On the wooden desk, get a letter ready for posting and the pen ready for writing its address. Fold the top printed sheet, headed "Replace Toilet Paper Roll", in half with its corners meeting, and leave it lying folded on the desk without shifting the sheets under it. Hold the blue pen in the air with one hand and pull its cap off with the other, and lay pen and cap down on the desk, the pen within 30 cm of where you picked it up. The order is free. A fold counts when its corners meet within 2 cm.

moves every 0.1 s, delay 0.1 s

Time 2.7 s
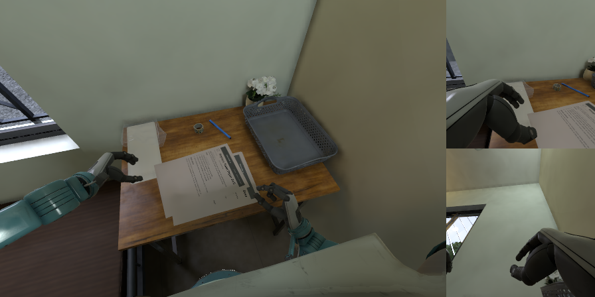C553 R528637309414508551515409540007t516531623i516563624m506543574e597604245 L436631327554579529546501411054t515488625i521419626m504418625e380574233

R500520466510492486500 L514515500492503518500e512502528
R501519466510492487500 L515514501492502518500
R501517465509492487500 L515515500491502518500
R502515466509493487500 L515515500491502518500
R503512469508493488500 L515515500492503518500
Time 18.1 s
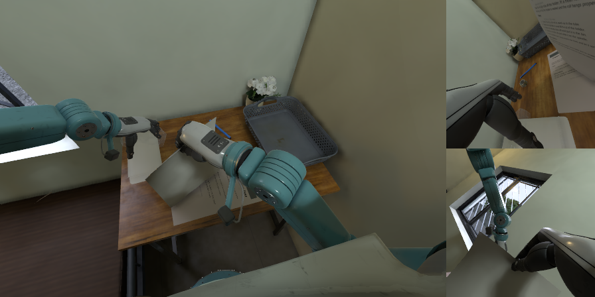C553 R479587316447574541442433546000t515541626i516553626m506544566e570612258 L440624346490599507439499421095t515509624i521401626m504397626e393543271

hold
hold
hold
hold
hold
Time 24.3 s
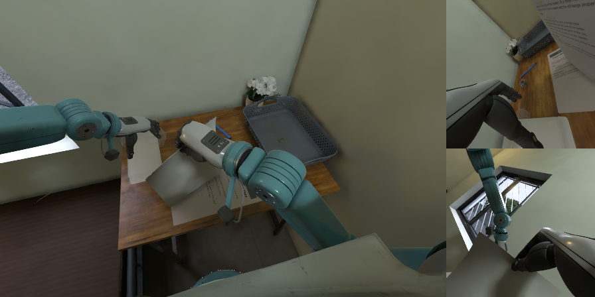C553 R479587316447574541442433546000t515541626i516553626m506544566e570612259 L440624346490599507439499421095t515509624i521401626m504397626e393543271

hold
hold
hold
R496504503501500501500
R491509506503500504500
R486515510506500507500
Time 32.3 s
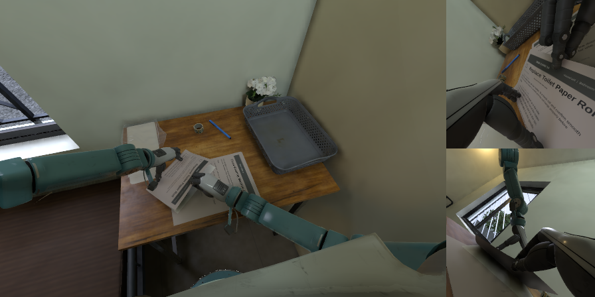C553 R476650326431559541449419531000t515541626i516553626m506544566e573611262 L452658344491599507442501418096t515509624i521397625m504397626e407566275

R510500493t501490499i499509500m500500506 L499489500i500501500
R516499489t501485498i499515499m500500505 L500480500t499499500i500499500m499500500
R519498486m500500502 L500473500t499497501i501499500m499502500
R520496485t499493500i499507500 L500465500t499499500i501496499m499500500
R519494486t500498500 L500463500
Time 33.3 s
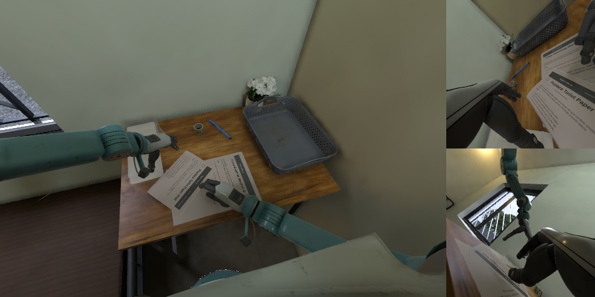C553 R488648318431559541449419531013t515527624i515567625m507543574e585609254 L451640344490599507443500418096t516509624i521397625m504397626e399555275

hold
Re501504499 L500500500e499497502
Re503507499 L500499500e497499503
R500499500e506510499 Le494503502
Re507512499 Le492506501
Re508515499 Le492507502
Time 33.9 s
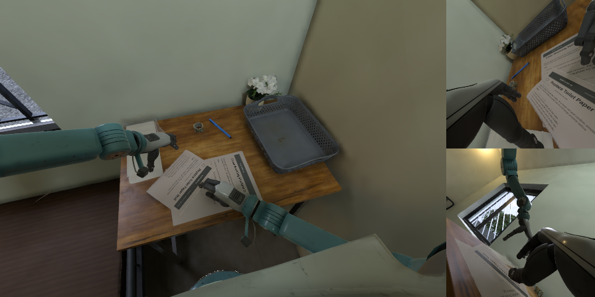C553 R486647316430559540449419530013t515527624i515567625m507543574e585610253 L450638342490599507443500418096t516509624i521397625m504397626e397554273

Re508516500 Le491508502
Re508517501 Le491508502
Re508517501 Le491509502
R500500500e507518501 Le491509502
Re506517501 L500500500e492509502
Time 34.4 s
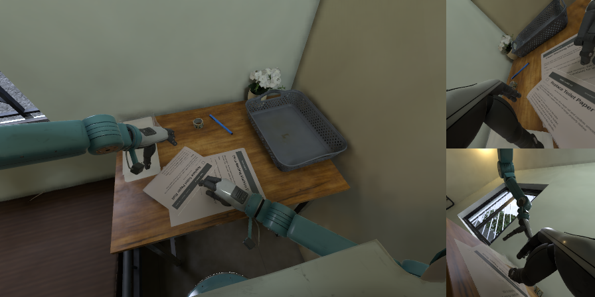C553 R491637318432559542450420532013t515527624i515567625m507543574e593609252 L456629344491599507441500419096t516509624i521397625m504397626e397549278

Re505515501 Le493508502
R500500500e504512501 L500500500e495506502
R500501500e503510501 L500501500e496505501
Re502507501 Le497504501
hold
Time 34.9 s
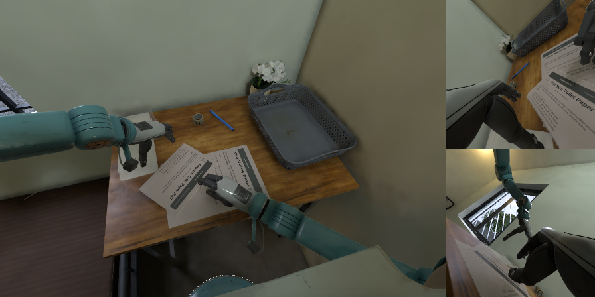C553 R486629311431559541449420531013t515527624i515567625m507543574e591607247 L450620337491599507442500418096t516509624i521397625m504397626e389545271

hold
hold
hold
hold
hold
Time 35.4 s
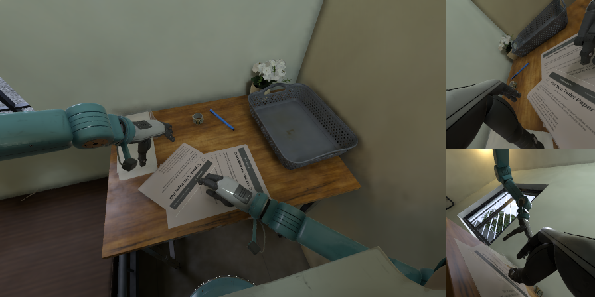C554 R487623310431559542450419531013t515527624i515567625m507543574e593603246 L452615336491599507442500419096t516509624i521397625m504397626e390540270

R502488510495503495500t500499500i500501500 L504493501504498494500t500499501i500501500m500501500
R503477521491507490500 L508486502508494487500
R504476525488508488500 L510482502510492484500
R504483524488508488500e494501524 L510482501510493484500t500499500
R504488525488508487500e489502526 L511483502510493485500
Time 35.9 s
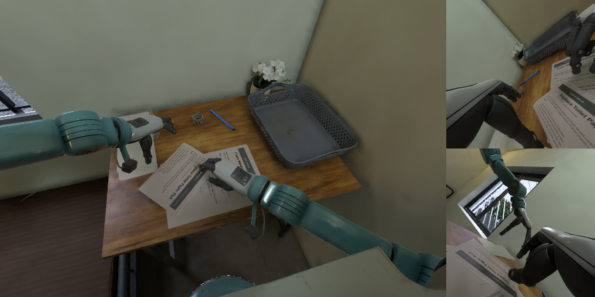C554 R489616318443573538443431545014t515526624i515567625m507543574e593602252 L456609337506598518450518415096t515509624i521398625m504397625e386544266

R503491523489508488500 L510485502509493486500
R503495514492505492500 L506490501506495490500
hold
hold
R500501500
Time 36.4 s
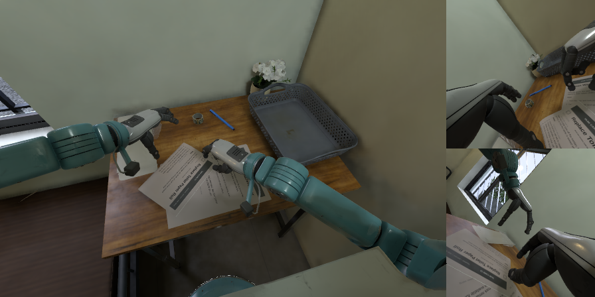C554 R491614325457584532439447559014t515526624i515567625m507543574e589603262 L459604338521593529462535414095t516508624i521398625m504397625e383553260

hold
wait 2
Rt500496501i500506501
Rt500485502i499518502
Rt500471501i500530500
Rt500467498i500531497
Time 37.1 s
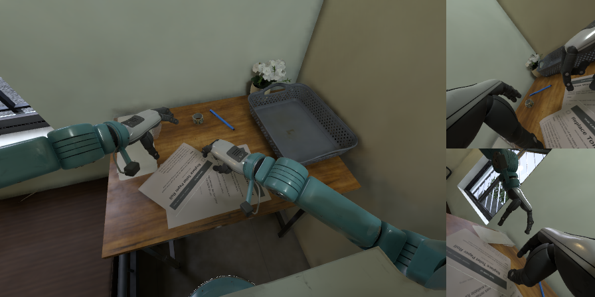C554 R491614325457584532439446559022t515522625i515574627m507543574e589603262 L459604338521593529462535414096t515508624i521398625m504397625e383553260

Rt500475497
Ri500510497
hold
hold
hold
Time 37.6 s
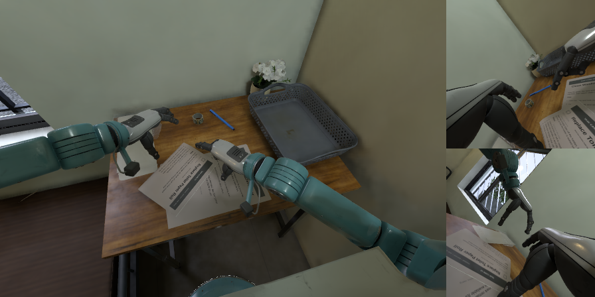C554 R491614325457584532439446559071t515488623i515605623m507543574e589603262 L459604338521593529462535414096t515508624i521398625m504397625e383553260

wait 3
Lm500501500
Lt500501500i498499500m500517498
Lt500502499i496497499m501543485
Lt500503499i495497499m502554461
Lt500503499i496498499m502540454
Lm502518465
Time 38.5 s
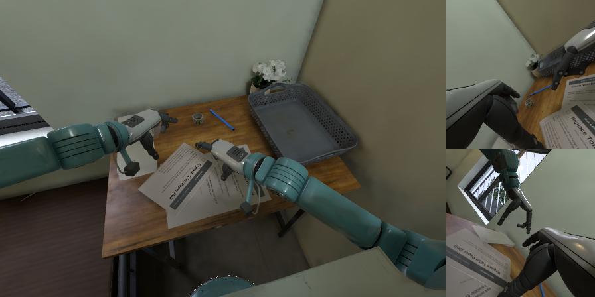C554 R491614325457584532439446559071t515488623i515605623m507543574e589603262 L459604338521593529462535414074t515510623i517395624m505448600e383553260

Lm501504484
Lm500501494
hold
hold
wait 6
R501498510495503495500t500509501i500487502 L503496500502499497500t500489501i500505501
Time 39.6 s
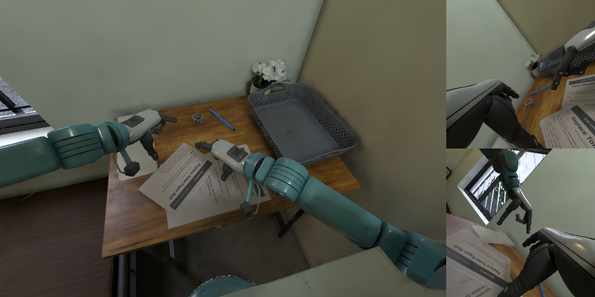C554 R491614325457584532439446559071t515488623i515605623m507543574e589603262 L459604338521593529462535414072t515512623i516395624m506456574e383553260

R502496520490506490500t500515501i500482497 L505493501504497494500t500484501i499511501
R502495525488508488500t500515499i500483494 L505492501505496493500t500484498i500511501
R503496523488508488500t500511495i500487487 L505492501505496493500t500488492i500512496
R504497523488508487500t500510488i501488486 L506491500505496493500t500487484i500513488
R503499523488508487500t501511484i502489490 L505491501505496492500t500490485i500514483
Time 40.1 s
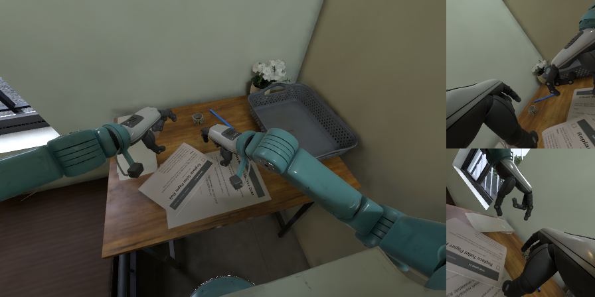C554 R493613335476595520439469573041t515506622i515582615m507543574e581602274 L462600339528589537470544415044t516492620i516411623m506456574e383559257

R502500522488508487500t501510487i502490495 L505492501505497492500t501489489i501511486
R503500521488508488500t501512492i501491499 L505492501504497493500t501489496i501510493
R504501521490510491500t501510497i501495500 L504495501503498496500t501494499i501503499
R504502520493512494500t501510499i500495500 Lt500494498i501507498m500500499
R504503519496515498500t500504499i501494498m500500499 Lt500502500i500502500m501500500
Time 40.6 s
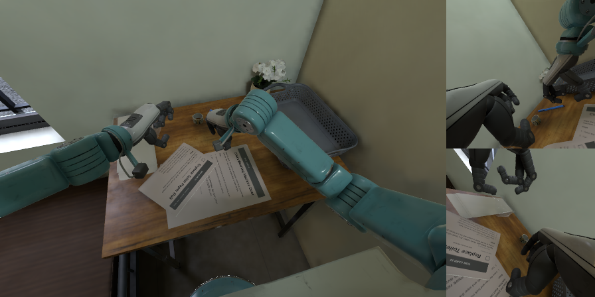C554 R495613345496600502448496586018t517523606i517568608m507543574e568597289 L465596340535583544480553417021t517477607i517427608m506456574e384566254

R504503518499518502500t499496500i500498500m500500501 Lt501500500i500504500m500500501
R505504518501519504500t500499500m500500501 Lt500500501i500502501m500500501
R505504518501518504500t501502500i500501501 Lt500496499i501505499m500500499
R505505518501518504500t501504500 Lt501485495i503514494m500500497
R505505517501519504500t500503499i500497499 Lt500499499i500502499m500500499
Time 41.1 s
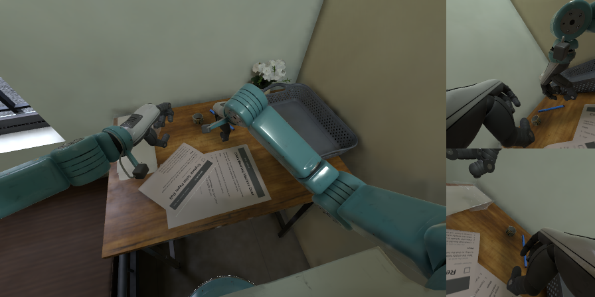C554 R498615355493600502477497597014t517526606i518566608m507543575e561597290 L465596340535582544480553418015t517475606i517433607m506456574e384566254

R505505516501519504500t501511496i502488495m500500497e494498503 Lt500502501i499496502m500500501
R505505516501519504500t500501500i500501500m499500500e498495507
R505505517501519503500i499503501e496495507
R504506516501518503500m500500501e493495506 Li500499500
R503506515501518504500t500498501e494494507
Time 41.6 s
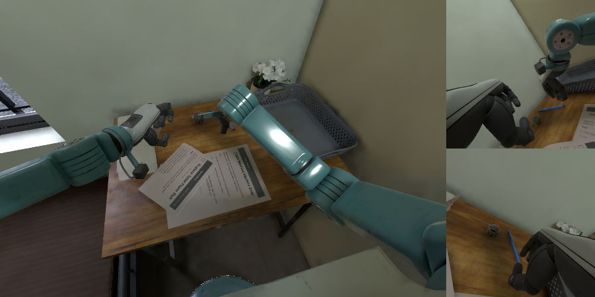C554 R500618364488599506512495599009t518529606i518564607m506543574e558596292 L465596340535583544479553418015t517474606i517431608m506456574e384566254

R504505515501518504500e496492509
R504506515501519504500e494492510
R504506515501519504500e490494507
R504506514501519504500
R504505514501518504500
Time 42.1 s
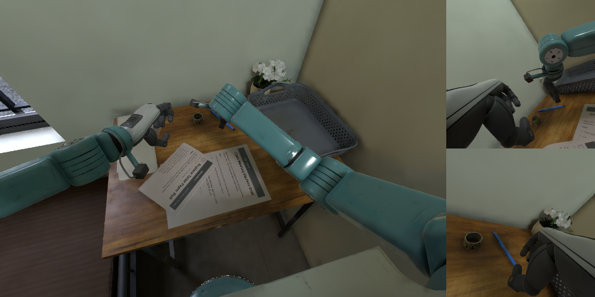C554 R502621372483598513544496590011t518528606i517565607m506543574e554592296 L465596340535583544480553418015t517475606i517432608m506456574e384566254

R504506513501518504500
R503506513501519504500
R503506513501519503500
R503506512501517503500
R502503507500511502500
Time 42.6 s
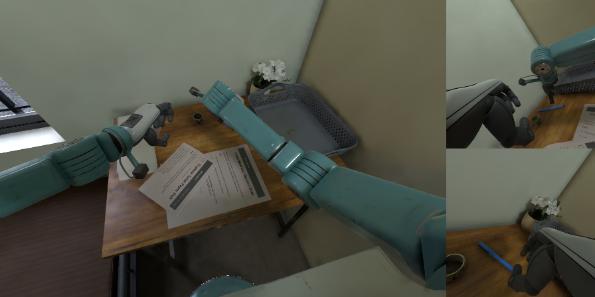C554 R504624379482596520571499570011t518528606i517565607m506543574e545589298 L465596340535583544480553418015t517475606i517432608m506456574e384566254

R501501502500504501500
hold
hold
hold
R496510502500501500500
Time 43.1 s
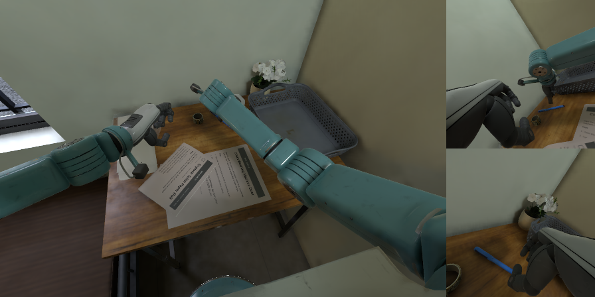C554 R504624380482596521576500565011t518528606i517565607m506543574e542588298 L465596340535583544480553418015t517475606i517432608m506456574e384566254

R493520505
R492524506500501500500
R494522505
R496518504e494493503
R497513503e497494504
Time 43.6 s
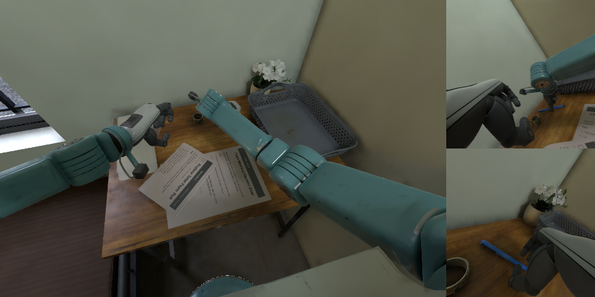C554 R501634382482596521577500564011t518528606i517565607m506543574e537586299 L465596340535583544480553418015t517475606i517432608m506456574e384566254

R499507502
hold
hold
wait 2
R500501500
R500502500
